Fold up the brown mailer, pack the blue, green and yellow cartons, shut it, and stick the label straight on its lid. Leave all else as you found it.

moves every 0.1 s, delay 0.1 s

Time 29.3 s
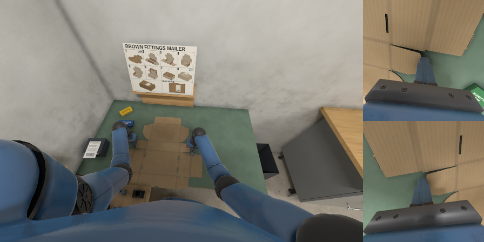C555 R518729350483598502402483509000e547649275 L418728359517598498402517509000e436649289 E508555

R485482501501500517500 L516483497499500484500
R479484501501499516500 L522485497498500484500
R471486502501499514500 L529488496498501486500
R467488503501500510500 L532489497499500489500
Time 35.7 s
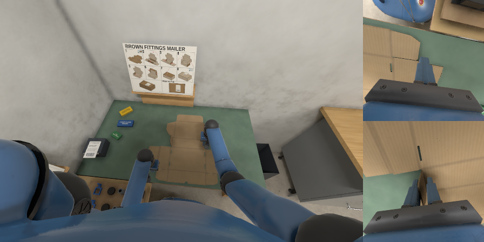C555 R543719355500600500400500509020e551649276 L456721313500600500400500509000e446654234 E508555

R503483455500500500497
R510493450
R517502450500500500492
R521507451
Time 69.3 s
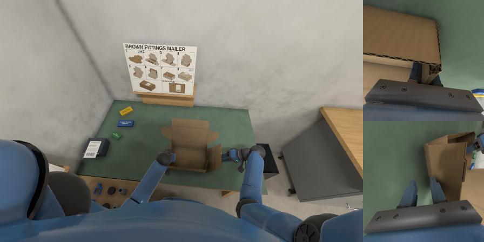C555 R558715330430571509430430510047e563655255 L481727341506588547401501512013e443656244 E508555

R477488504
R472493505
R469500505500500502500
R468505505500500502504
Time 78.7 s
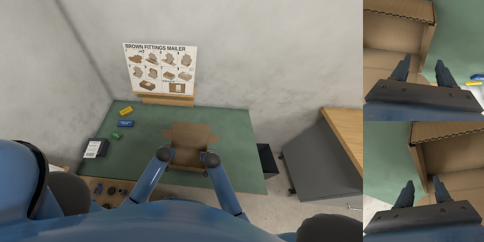C555 R541707334508589544401502513060e558656232 L481707342505589545401498514059e443656245 E508555

R500495502498500501500 L500494501498500499500
hold
L501501501
hold
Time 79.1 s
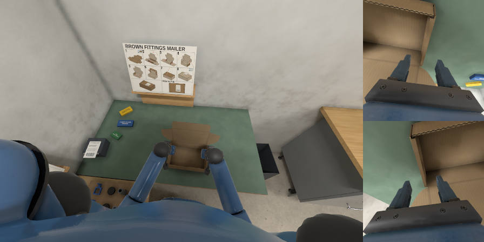C555 R541704333506591541401500513060e558656231 L481704341506591541401500514059e443656244 E508555

hold
R500500498 L500500499
R500500498 L500500499
hold
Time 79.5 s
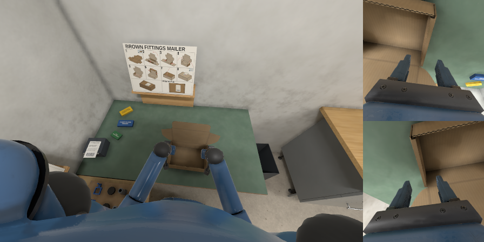C555 R541704333506591541401500513060e558656231 L481704341506591542401500514059e443656245 E508555

hold
R505487488510491500500 L478498508499486500500
R509474479518483499500 L456496517498473499500
R506480483513488499500 L449494519498470499500
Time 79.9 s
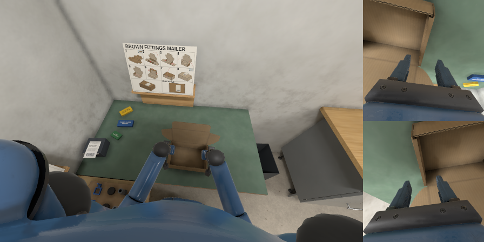C555 R542700329502587550400500504060e560654218 L475703343500591541400501500059e445656245 E508555

R502493493505496500500 L449494518498470500500
L449495520498469500500
L448496521498469499500
L448495520498469499500
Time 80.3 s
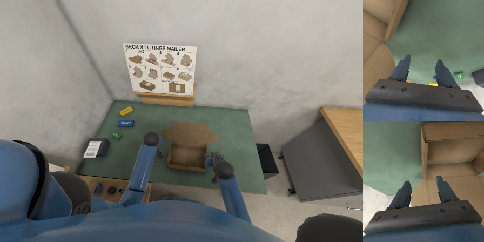C555 R543696327498582557400500497060e561653216 L452701352484593534411502455059e448657256 E508555

L449494517497469500500
L450493516497469500500
L453493515498471500500
L471496510499482500500
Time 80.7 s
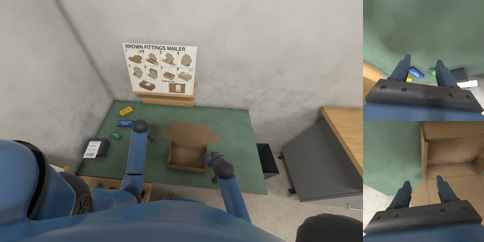C555 R543697327498582557400500497060e561653215 L430698360473594521440500420059e448655271 E508555

L490499504
hold
hold
hold
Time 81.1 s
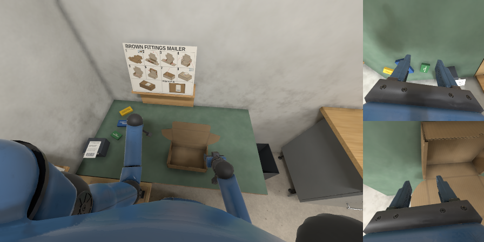C555 R543697327498582557400500497060e561653215 L425698361471594517449500414059e448655272 E508555

R500505500e500505500 L500505500e500505500
R500513500e500513500 L500514500e500513500
R500519501e500519500 L500520500e500519500
R500521501e500520500 L500521500e500520500
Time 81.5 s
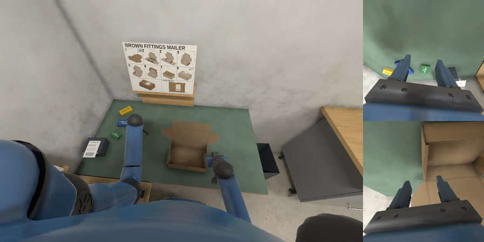C555 R543697327498582557400500497060e561654215 L425698361471594517449500414059e448656272 E508555

R500517500e500519500 L500516500e500519501
R500509499e500511499 L500508500e500511501
R500502499
hold
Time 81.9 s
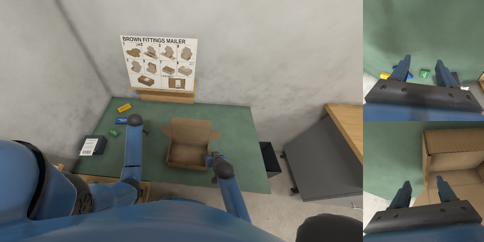C555 R543696327498582557400500497060e561653215 L425697361471594517449500414059e448655272 E508555

hold
hold
R521496500500503500500 L482499506500500500503
R543492500501506500500 L464497513500500500505
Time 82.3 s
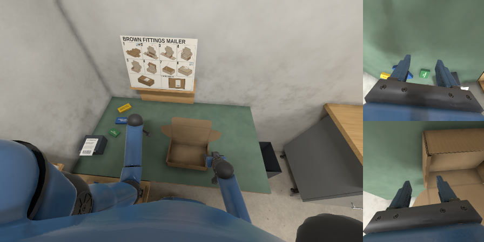C555 R544696327499582557400500498060e559653214 L425698362471594517449500414059e447655274 E508555

R550490500501507500500 L457496516
R550490500500507500500 L457496516500500501507
R550491500500507499500 L457497515
R547492500500507499500 L458500515
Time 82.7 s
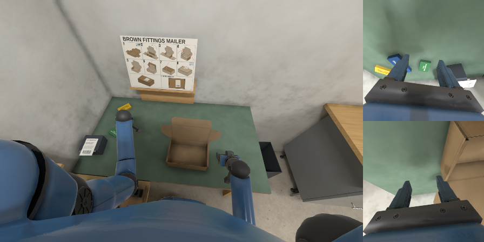C555 R566692327504582557400499508060e550653215 L406696369470594517449499414066e441652283 E508555

R529494500500505500500 L459506515500499500500
R510498500 L461512514501499500504
L467515511
L475515508
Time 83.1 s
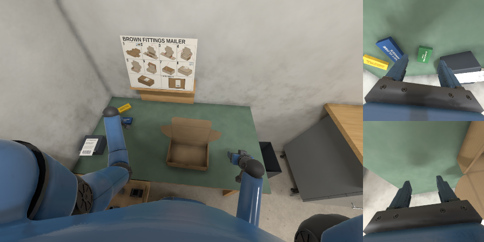C555 R576691326507582557401499513060e548654217 L388700375471594517450500414070e434648291 E508555

L486509505
hold
hold
L501500499
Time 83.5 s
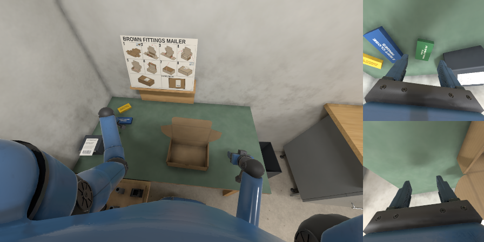C555 R576690327507582557401500513060e548654217 L383703377471594517450500414070e432647293 E508555

hold
hold
L499500501
R500499501
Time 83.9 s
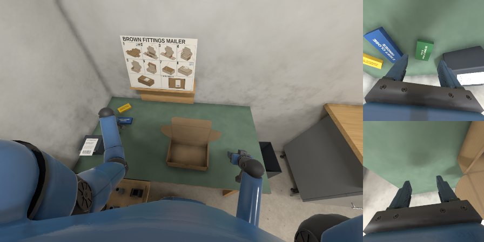C555 R576690327507582557401500513060e548653218 L383703377470594517450500414070e432647293 E508555

R500499501
hold
hold
L496512502
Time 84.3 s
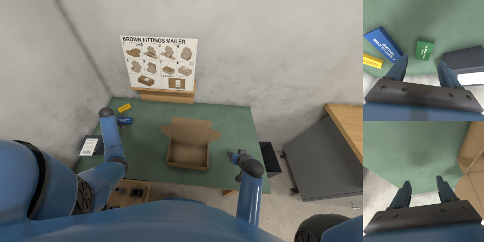C555 R576690327507582557401500513060e548654218 L383703377470594517450500414070e432647293 E508555

L493525504500501500503
L492529504
L493527504
L494523504
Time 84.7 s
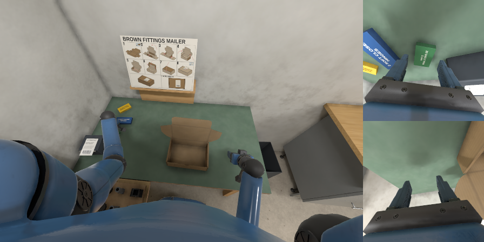C555 R576690327507582557401500513060e548654218 L379715379471594517449500414070e430644297 E508555

L496517502500501500500
L498509501
hold
hold
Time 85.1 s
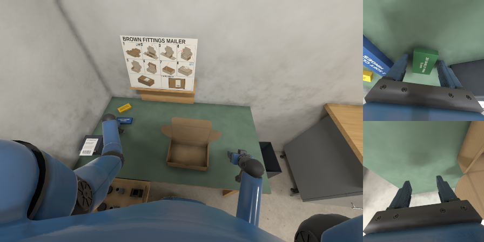C555 R576690327507582557401500513060e548654218 L378720379471594518448500415073e428643299 E508555

L500499500500500500465
hold
hold
hold
hold
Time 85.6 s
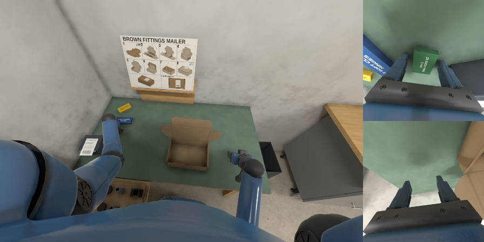C555 R576690327507582557401500513060e548654218 L378720379471594518448500415058e428643299 E508555

hold
hold
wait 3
L500476500
L501453499
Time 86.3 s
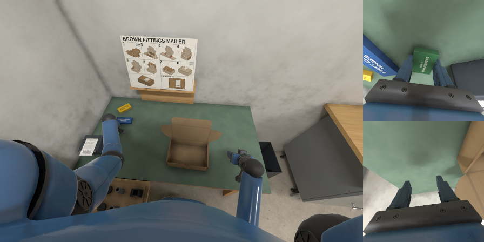C555 R576690327507582557401500513060e548654218 L378719379471594517448500414047e429643298 E508555

L508446496500505500500
L517451493499511500500
L531467487499516500500
L543483481500520500500
